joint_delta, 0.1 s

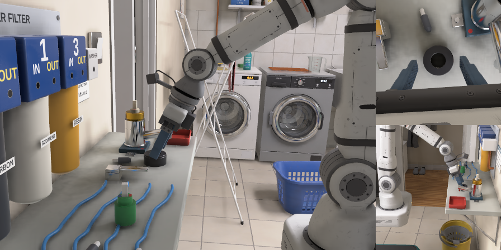R joints 11 -3 126 3 32 -6, 492 -76 40, 41 -5 -91, -13 -99 -1, 71. Torso joints 302. Camera 424 739 311, 0 -97 -25, -100 -1 3

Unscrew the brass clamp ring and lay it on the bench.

R496483462456571612495
